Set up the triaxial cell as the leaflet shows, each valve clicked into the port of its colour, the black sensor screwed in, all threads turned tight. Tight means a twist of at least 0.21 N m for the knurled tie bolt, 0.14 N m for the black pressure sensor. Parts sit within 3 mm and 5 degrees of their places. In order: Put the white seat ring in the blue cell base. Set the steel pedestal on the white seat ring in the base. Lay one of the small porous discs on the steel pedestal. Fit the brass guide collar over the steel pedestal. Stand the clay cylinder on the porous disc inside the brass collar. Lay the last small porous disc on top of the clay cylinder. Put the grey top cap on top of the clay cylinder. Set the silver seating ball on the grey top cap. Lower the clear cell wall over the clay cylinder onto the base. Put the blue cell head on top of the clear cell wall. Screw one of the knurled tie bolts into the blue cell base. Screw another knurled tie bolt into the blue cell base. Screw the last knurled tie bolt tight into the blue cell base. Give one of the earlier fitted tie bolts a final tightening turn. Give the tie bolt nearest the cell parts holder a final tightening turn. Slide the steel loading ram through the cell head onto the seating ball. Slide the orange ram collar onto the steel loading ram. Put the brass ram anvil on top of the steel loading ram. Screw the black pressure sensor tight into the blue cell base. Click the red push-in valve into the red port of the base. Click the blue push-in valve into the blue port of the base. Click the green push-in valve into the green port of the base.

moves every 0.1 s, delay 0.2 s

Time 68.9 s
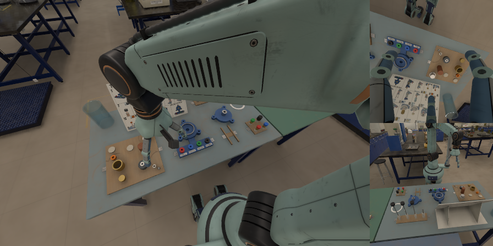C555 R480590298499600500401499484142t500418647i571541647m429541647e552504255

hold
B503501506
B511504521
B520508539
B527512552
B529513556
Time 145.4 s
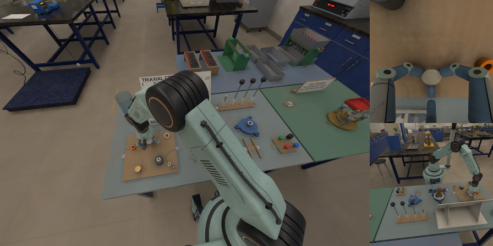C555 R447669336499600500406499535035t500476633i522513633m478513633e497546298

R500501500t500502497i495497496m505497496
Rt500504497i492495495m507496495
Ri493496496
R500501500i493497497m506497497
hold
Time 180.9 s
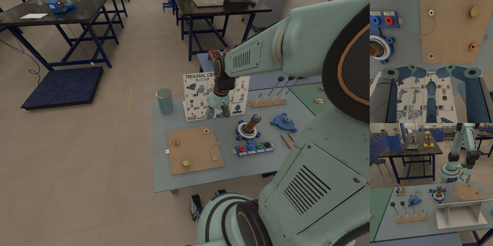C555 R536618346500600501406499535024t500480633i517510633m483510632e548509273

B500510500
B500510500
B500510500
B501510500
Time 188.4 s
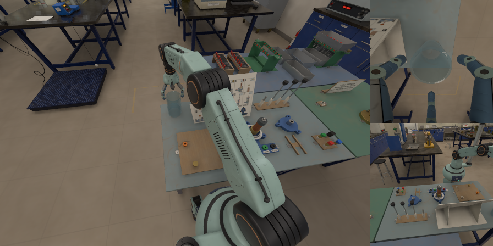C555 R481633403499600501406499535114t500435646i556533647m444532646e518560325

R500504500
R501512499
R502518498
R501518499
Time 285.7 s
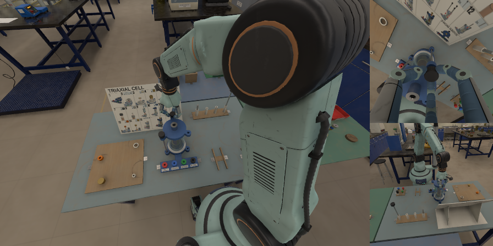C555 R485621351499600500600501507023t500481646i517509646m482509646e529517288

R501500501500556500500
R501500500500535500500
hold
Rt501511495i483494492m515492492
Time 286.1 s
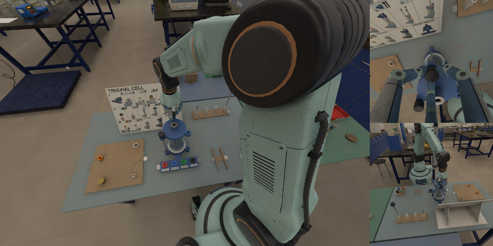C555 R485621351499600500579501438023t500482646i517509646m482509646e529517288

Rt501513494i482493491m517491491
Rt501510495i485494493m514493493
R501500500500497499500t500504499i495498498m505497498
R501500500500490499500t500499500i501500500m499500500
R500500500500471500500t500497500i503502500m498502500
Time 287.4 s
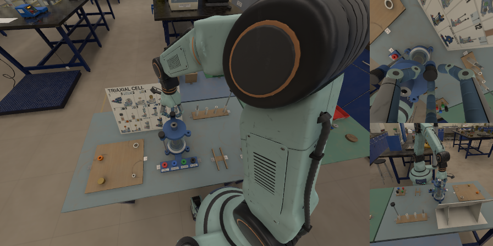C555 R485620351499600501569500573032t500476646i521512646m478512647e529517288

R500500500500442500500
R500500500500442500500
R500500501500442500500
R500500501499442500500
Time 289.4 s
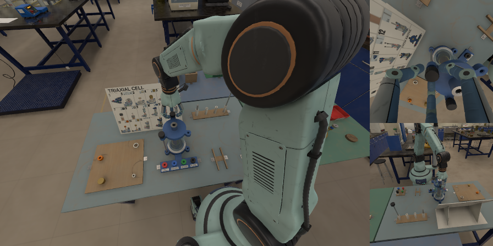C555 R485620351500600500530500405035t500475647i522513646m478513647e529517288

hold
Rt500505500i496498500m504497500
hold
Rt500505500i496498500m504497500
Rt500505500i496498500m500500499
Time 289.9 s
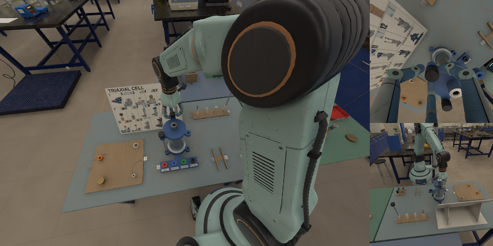C555 R485620351500600500531500405029t500478647i520511646m480511647e529517288

Rt500505500i496498500m500500499
Rt500503499i496498498m506497498
Rt500506496i491494495m513493495
Rt500510494i487492492m517490492
R500500500500513500500i487493493m515491493
R501499500500536500500t500509496
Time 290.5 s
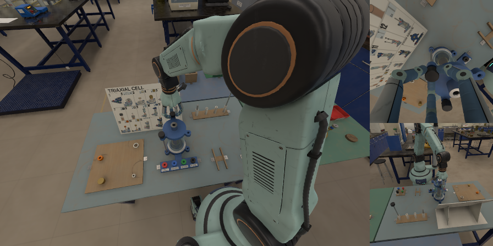C555 R485620351500600500531500405024t500481646i517510646m481511647e529517288

R501499500500552500500
R500500500500557500500t500510495i486494493m515491492
R500499500500558500500t500511495i484493492m517489491
R500499500500559500500t500513494i482492491m518488490
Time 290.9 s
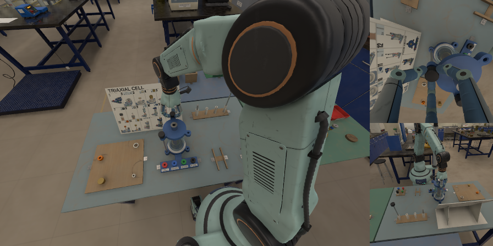C555 R485620351499600500475500403024t500482646i518509646m482511646e529517288

R500500500500559500500i481491490
R500499501500559500500m518487490
R500499501500558500500i481492490
R500500501500559500500
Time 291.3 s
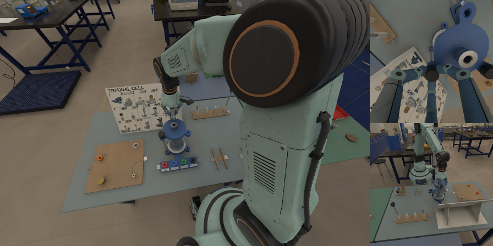C555 R485620351499600500409499457023t500482646i518509646m483511646e529517288

R500500501499559500500
R500499501499558500500
R500499501500559500500
R500500501500559500500
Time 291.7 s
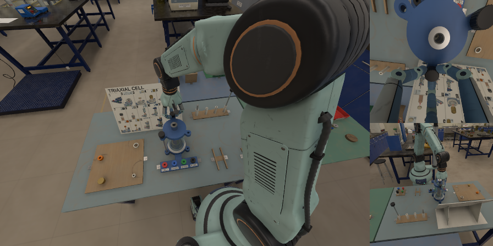C555 R485621351498600500410499543023t500482646i518509646m483511646e529517288

R500500502500559500500t500514493i480493490m516487490
R500499502500558500500
R500500502500558500500
R500500502500558500500
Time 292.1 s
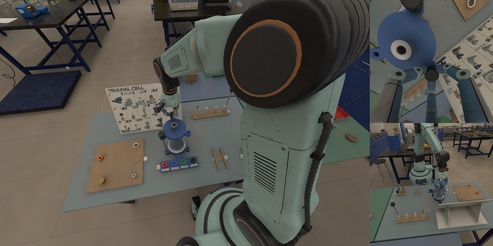C555 R485621351498600501476499597023t500481646i518508646m483510646e529516288

R500499501500559500500i480495490
R501500501500558500500
R501500501500558500500
R501499501500559500500
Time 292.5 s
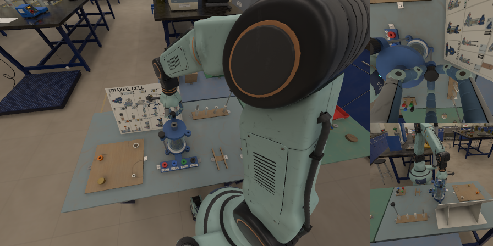C555 R485621351499600501559500581023t500481646i517509646m482509646e529517288

R501500501500559500500
R501500501500559499500
R501499501500558499500
R501499501500558500500t500515493i483493491m519489490
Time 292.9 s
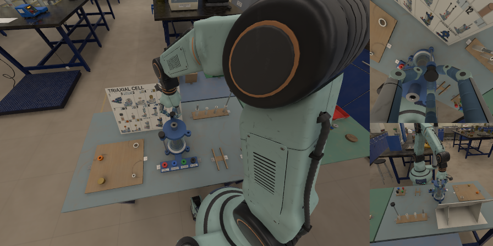C555 R485621351499600501600501506023t500481646i516509646m481509646e529517288

R501500500500545500500
R500499500500522500500
R500499500
Rt500510496i489495495m514493494
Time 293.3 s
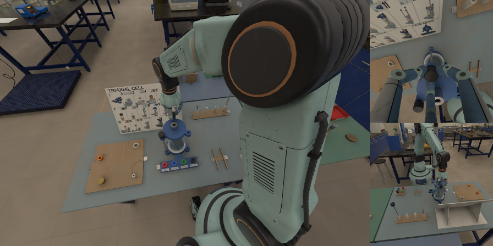C555 R485621351500600500579501438023t500481646i516510646m481509646e529517288

hold
Ri489494494
Rt500508497i491495496m511494495
R500500500500497500500t500503499i497498499m504498499
R500500500500490500500t500499500i501501500m499500500
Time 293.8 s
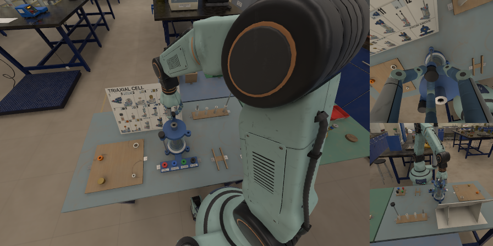C555 R485621351499600500578501437024t500481646i516510646m481510647e529517288

R501500500500471500500t500497500i503502500m497502500
R501499500500453500500t500496500i503502500m497502500
R500499500500444501500
R500499500500442501500
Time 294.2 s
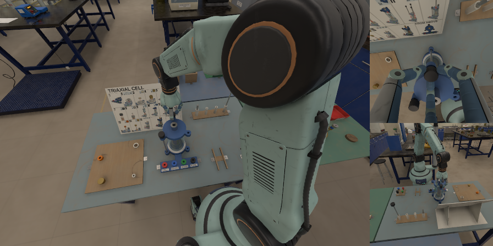C555 R485620351500600500596501473030t500478647i519512646m478511647e529517288

R500500500500442500500t500499500i502500500m500501500
R500500500501441500500t500499500
R500500500500442500500t500499500m501501499
R500500500500442500500t500499500i501500500
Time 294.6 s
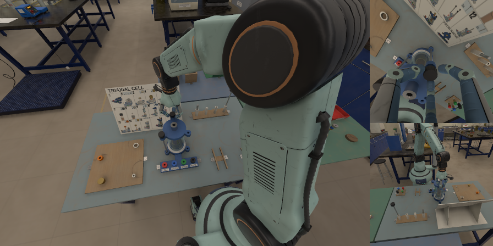C555 R485620351499600501583500556034t500476647i521513646m477512647e529517288

R500500500500442500500
R500500500500442501500
R500500500500442500500
R500500500500442500500
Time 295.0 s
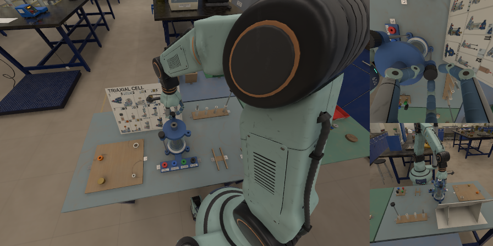C555 R485620351499600501510500600035t500475647i522513647m478512646e529517288

R500500500500442500500
R500500500500442500500
R500500500500442500500
R500500500500443500500
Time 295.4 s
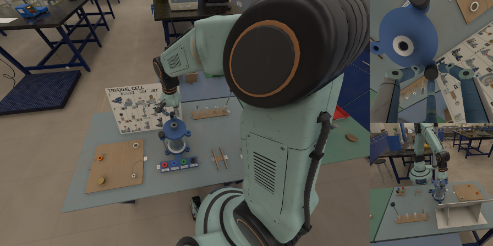C555 R485620351499600500430499571035t500475647i522513647m478512646e529517288

R500500500500443500500
R500500500500443500500
R500500500500443500500
R500500500500443500500
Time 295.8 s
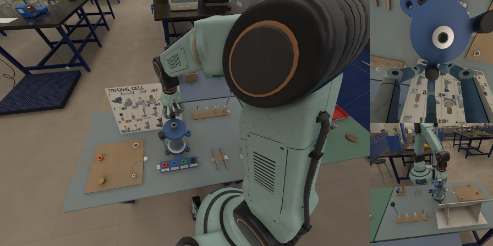C555 R485620351499600500400499492035t500475647i522513647m478512646e529517288

R500500500500442500500
R500500500500442500500
R500500500500443500500
R500500500500443500500
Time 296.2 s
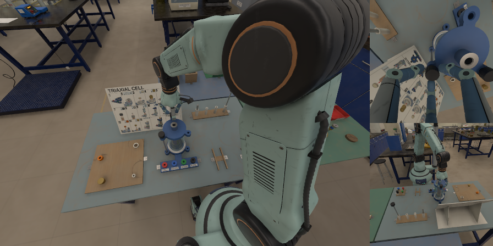C555 R485620351499600500442500419035t500475647i522513647m478512646e529517288

R500500500500443501500
R500500500500446501500
R500500500501466500500
R500500500501487500500
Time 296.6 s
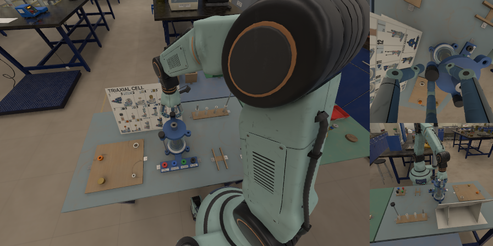C555 R485620351499600500521500402035t500475647i522513647m478512646e529517288

R500500500500498500500
hold
R500500500t500505500i496498500m504498500
hold
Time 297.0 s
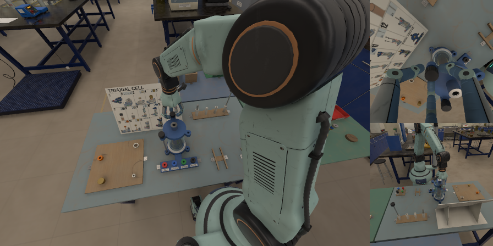C555 R485620351499600500533501405035t500475647i522513647m478512646e529517288

Rt500505500i496497500
Rt500505500i496497500m500501500
Rt500503500i498499500
Rt500505498i493496497m508496497
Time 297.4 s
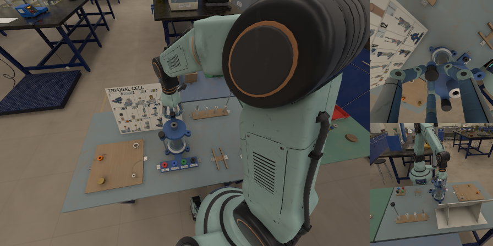C555 R485620351499600501532501405027t500481647i518510647m479512647e529517288

Rt500509495i488493493m514491493
Rt500510495i487492493m515491493
R500500500500504500500
R500499500500524500500t500510495i487493493
R500499500500546500500i486493493
R500499500500557500500
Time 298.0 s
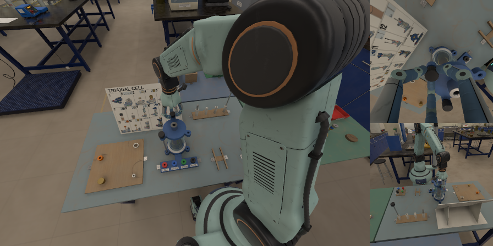C555 R485620351499600500518500402023t500482646i517509646m482511646e529517288

R500499500500559500500t500512494i483492491m515490492
R499499500500559500500t500513494i481491490m517489491
R499499500500558500500t500514493i481491489
R499499500500558500500
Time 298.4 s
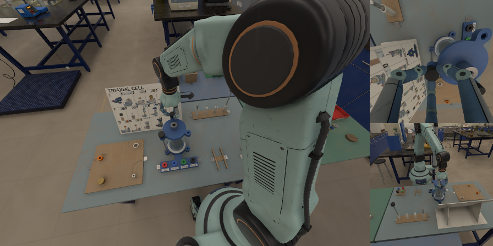C555 R485620351499600500436500423023t500482646i517509646m482511646e529517288

R499499501500559500500i480492489
R499499501500559500500
R499499501500558500500
R499499502500558500500
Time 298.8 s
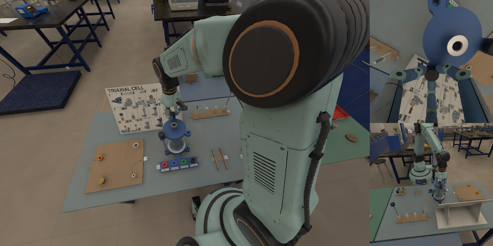C555 R485620351499600500400499500023t500482646i517509646m483510646e529517288

R499499502500558500500
R499499502500558500500
R499499502500558500500
R499499502500559500500
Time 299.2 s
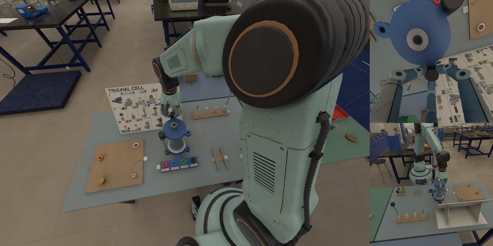C555 R485621351499600500436499577023t500481646i517508646m483510646e529517288

R500499502500558500500i480494490m516489491
R500499502500558500500
R500499502501559500500
R500499502501559500500
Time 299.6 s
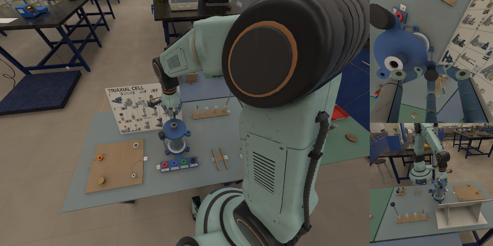C555 R485621351499600500519500598023t500481646i517509646m482509646e529517288

R501499502500559500500
R501499502500558500500
R501500502500558500500
R501499501500559500500
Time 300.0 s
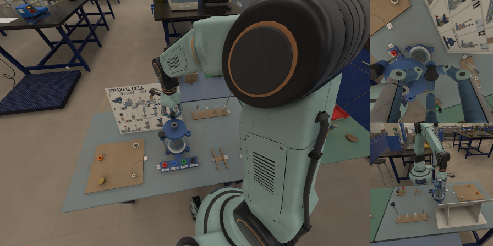C555 R485621351499600500588501548023t500481646i516509646m481509646e529517288

R501499501500558500500
R501500501500558500500i482492490m519491490
R501499500500554499500
R501499500500534499500
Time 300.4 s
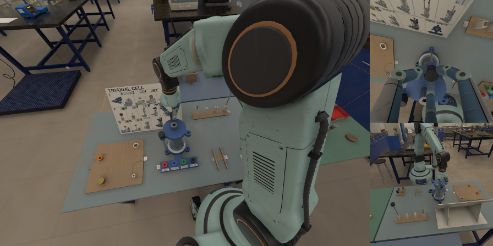C555 R485621351499600500593501463023t500482646i516510646m481509646e529517288

R500499500500512500500
hold
hold
hold
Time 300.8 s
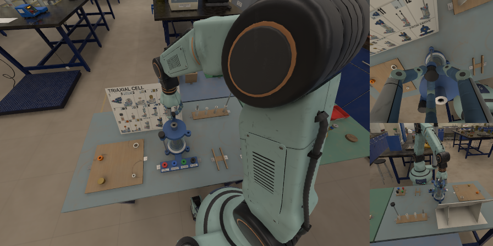C555 R485621351499600500578501437023t500482646i516510646m481510646e529517288

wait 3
R501498500500497500500t500507497i491496496m510495496
R500498500500491500500t500499500i499500500m501500500
R500499500501472500500t500498500i502501500m499501500
R500499500501452500500t500496500i504501500m497502500
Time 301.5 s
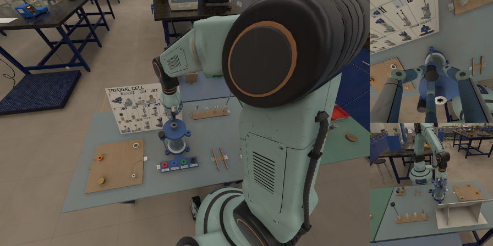C555 R485620351499600500581501442025t500481646i516510646m480510647e529517288

R500500500500444500500
R500500500500443500500i502501500
R500500500500443500500t500498500i502501500m500501500
R500500499500442500500
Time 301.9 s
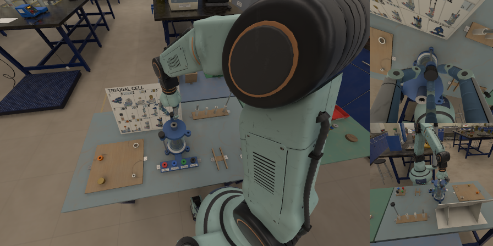C555 R485620351499600501599501516032t500477646i520511646m477511647e529517288

R500501500500443500500t500498500
R500500500500442501500i501501500
R500500500500443500500
R500500500500442500500m500501500
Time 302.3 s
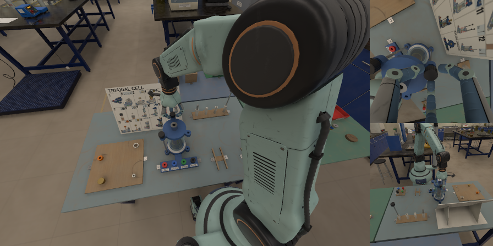C555 R485620351499600501552500586034t500475646i521512646m478512647e529517288

R500500500500442500500
R500500501500442500500
R500500500500442500500
R500500500500443500500
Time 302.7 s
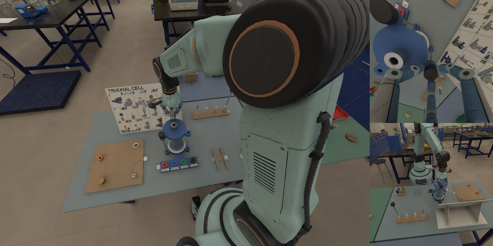C555 R485620351499600501467499594035t500475646i522513646m478513647e529517288

R500500500500443500500
R500500500500442500500
R500500500500442500500
R500500500500442500500
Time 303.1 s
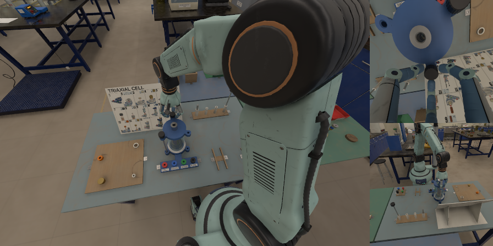C555 R485620351499600500407499536035t500475646i522513646m478513647e529517288

R500500500500443500500
R500500500500442500500
R500500500500443500500
R500500500500446500500
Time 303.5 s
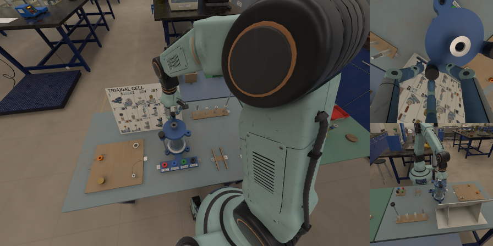C555 R485620351499600500413499451035t500475646i522513646m478513647e529517288

R500500500500466500500
R500500500500489500500
hold
hold
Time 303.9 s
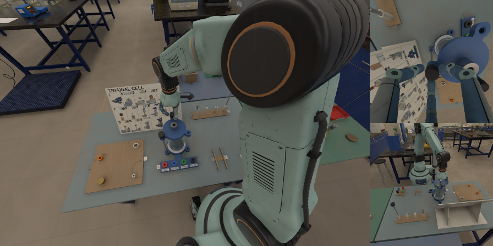C555 R485620351500600500448500415035t500475646i522513646m478513647e529517288

hold
hold
R500501500
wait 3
Rt500504500i496497500m504497500
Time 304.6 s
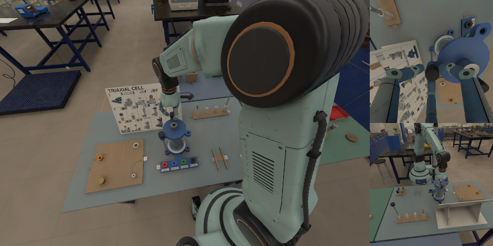C555 R485621351500600500448500415035t500475646i522513646m478513647e529517288

hold
Rt500504500m505497500
Rt500504500i501500500m505498500
Rt500504501i501500500m501500500
Rt500499500i499499499m502499499
